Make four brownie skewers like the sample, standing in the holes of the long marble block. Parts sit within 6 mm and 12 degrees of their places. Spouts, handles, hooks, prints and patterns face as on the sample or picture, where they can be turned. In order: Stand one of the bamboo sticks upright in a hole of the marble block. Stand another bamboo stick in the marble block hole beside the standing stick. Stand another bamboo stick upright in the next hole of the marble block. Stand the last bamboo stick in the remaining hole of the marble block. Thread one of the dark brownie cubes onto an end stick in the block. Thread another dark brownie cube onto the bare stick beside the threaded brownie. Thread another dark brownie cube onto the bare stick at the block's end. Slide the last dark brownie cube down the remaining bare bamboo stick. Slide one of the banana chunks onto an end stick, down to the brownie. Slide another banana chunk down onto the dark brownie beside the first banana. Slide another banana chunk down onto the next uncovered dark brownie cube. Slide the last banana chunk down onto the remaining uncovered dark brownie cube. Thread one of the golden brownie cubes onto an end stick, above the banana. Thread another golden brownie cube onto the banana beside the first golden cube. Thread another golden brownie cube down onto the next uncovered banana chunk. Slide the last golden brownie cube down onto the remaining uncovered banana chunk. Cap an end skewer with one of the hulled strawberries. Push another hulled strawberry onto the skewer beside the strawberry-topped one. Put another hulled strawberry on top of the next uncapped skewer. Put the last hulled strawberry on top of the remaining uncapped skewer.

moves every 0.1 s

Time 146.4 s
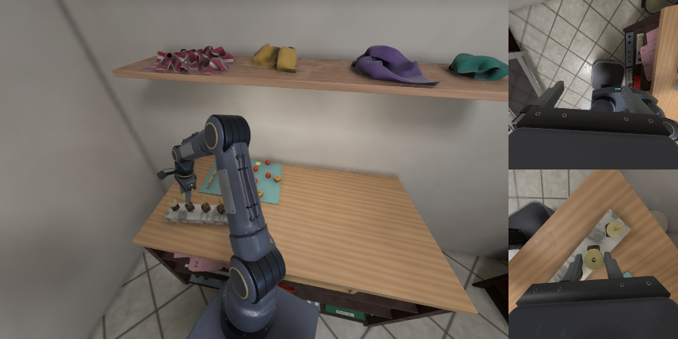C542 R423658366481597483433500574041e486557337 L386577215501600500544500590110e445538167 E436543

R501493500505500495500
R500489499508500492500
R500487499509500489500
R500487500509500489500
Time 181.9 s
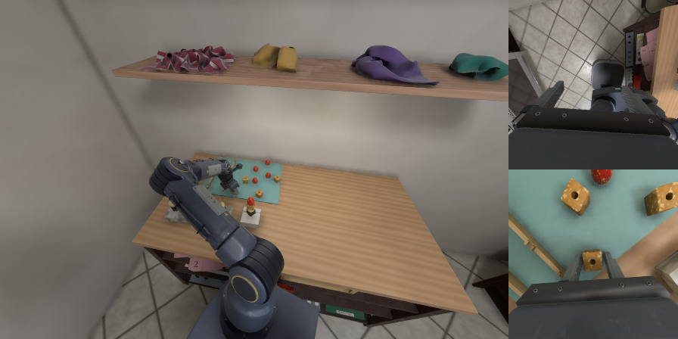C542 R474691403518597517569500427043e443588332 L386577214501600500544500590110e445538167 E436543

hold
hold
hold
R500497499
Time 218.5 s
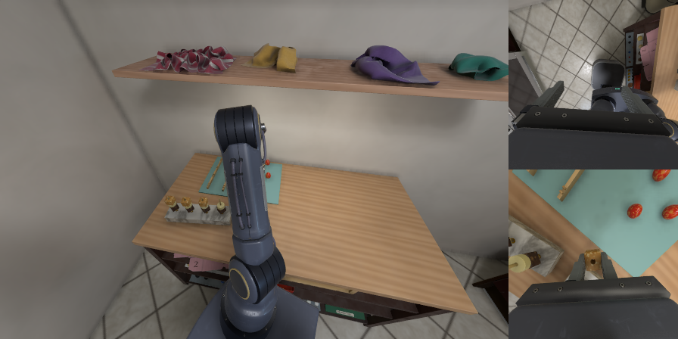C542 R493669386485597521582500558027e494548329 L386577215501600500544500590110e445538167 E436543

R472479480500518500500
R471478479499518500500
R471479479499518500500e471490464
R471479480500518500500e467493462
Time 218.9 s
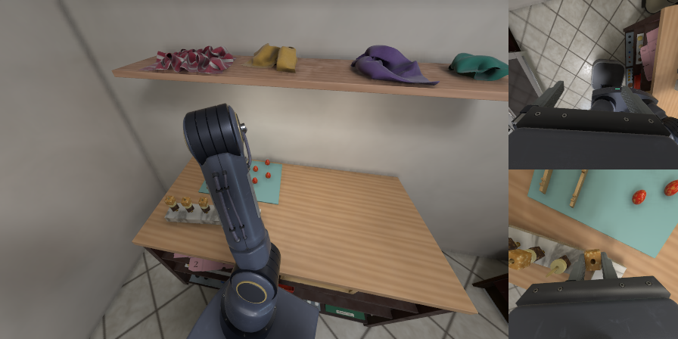C542 R480659376493597524595499531027e485542314 L386577215501600500544500590110e445538167 E436543

R472479480500518500500e465496460
R472479480500518501500e463500457
R472479480501518501500e463505455
R473479481500517500500
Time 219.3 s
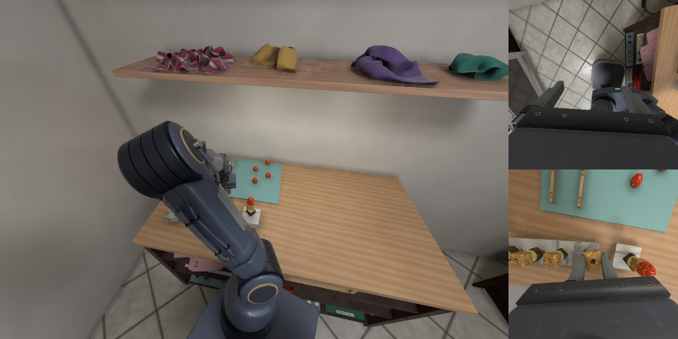C542 R469652369498597526600500508027e469542296 L386577215501600500544500590110e445538167 E436543

R478483484500514500500
R485488489500510500500
R493493494500506500500
R499498498
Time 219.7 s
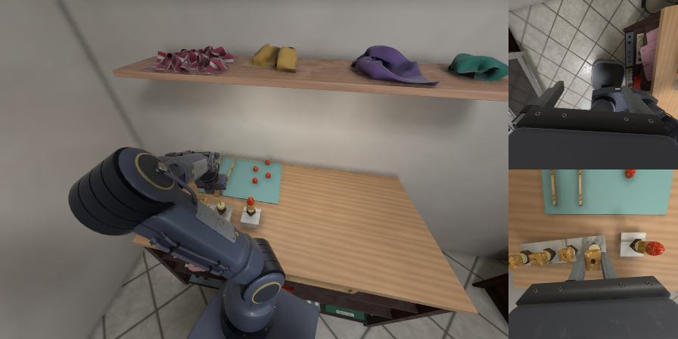C542 R462646364503596526600499491027e461545284 L386577215501600500544500590110e445538167 E436543

hold
hold
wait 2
R501500500
R502500501
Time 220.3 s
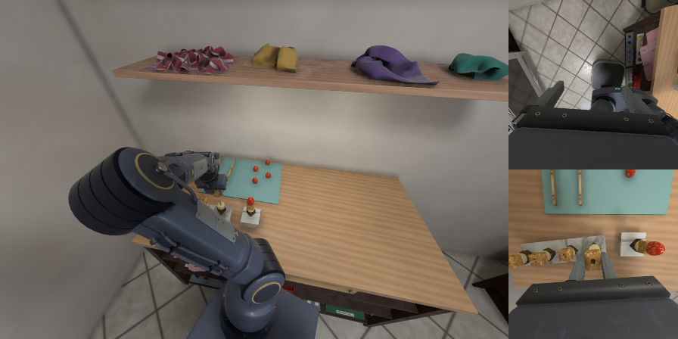C542 R462646364503597526600499491027e461545284 L386577215501600500544500590110e445538167 E436543

hold
hold
hold
R500495499
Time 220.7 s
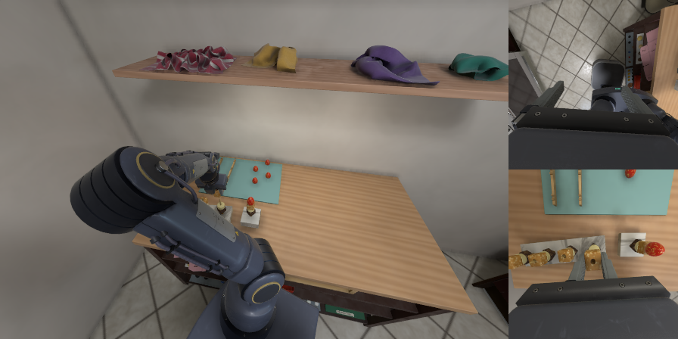C542 R462646364503597526600499491027e461545285 L386577215501600500544500590110e445538167 E436543

R500492499
R501493499
hold
hold
hold
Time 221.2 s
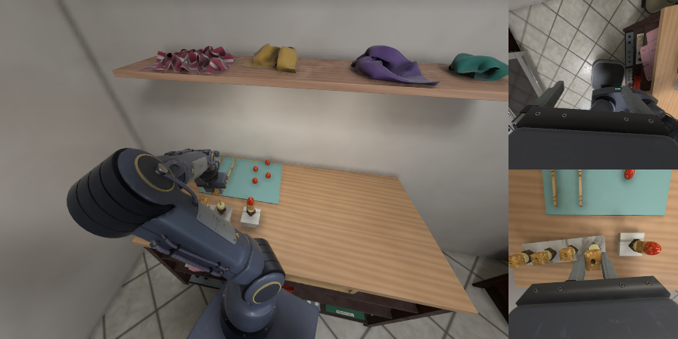C542 R462644364503597526600499492027e461545283 L386577215501600500544500590110e445538167 E436543

R502514501
R503527501
R503525501
R501513500
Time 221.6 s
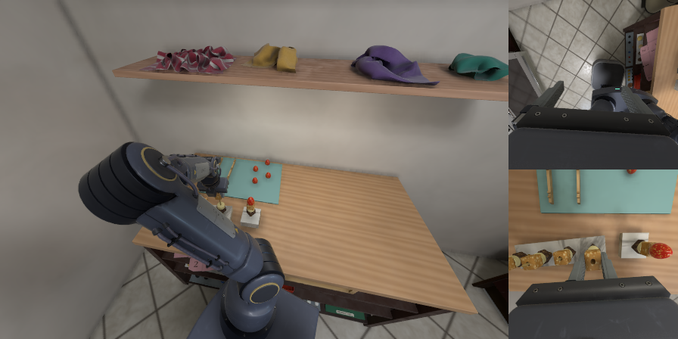C542 R463651364503597526600499491027e460546289 L386577215501600500544500590110e445538167 E436543

R501509499
R501509499
R501508500
R501507499
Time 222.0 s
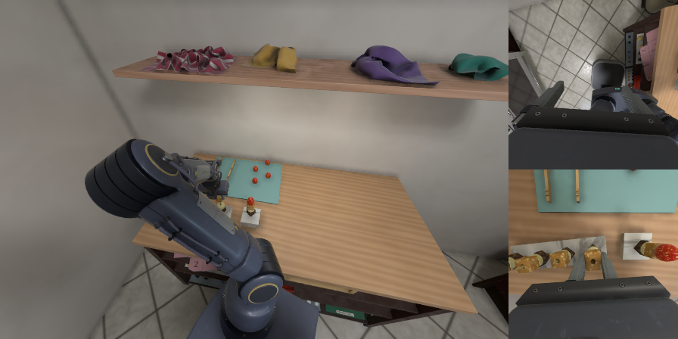C542 R463656365503596526600499491028e459547291 L386577215501600500544500590110e445538167 E436543

hold
R501503499
hold
hold
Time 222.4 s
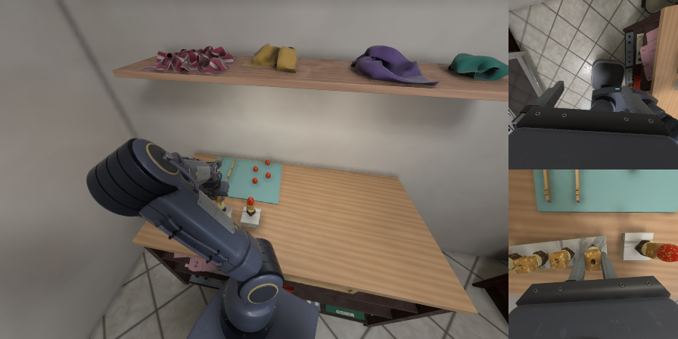C542 R463657365503596526600500491027e459547292 L386577215501600500544500590110e445538167 E436543

R501500500500500500500
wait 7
R501499500500500500512
hold
hold
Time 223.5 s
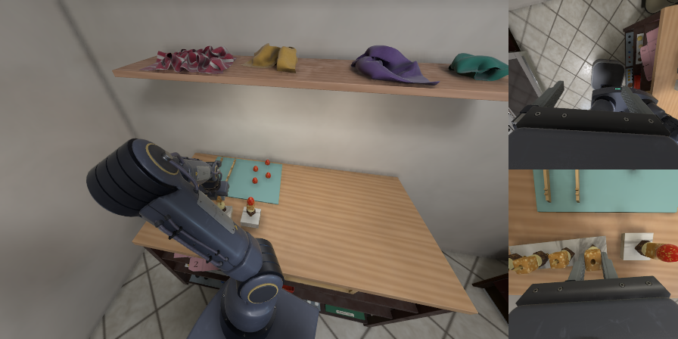C542 R463657365503596526600499491036e459547292 L386577215501600500544500590110e445538167 E436543

hold
hold
R501498499497500501500
R501493499492500501500
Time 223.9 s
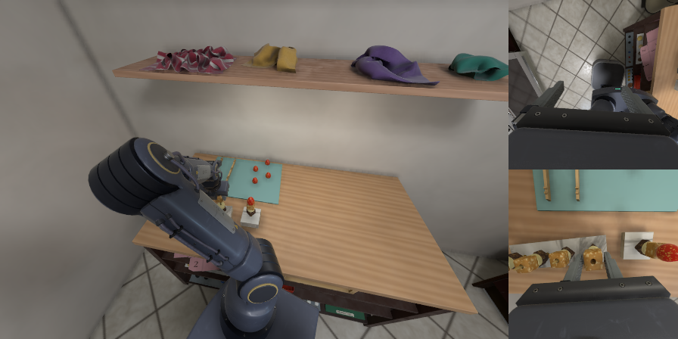C542 R463656365502597523600500492039e460547292 L386577215501600500544500590110e445538167 E436543

R501488499488500502500
R500485499486500502500
R501485499486500502500
R501488499489500501500
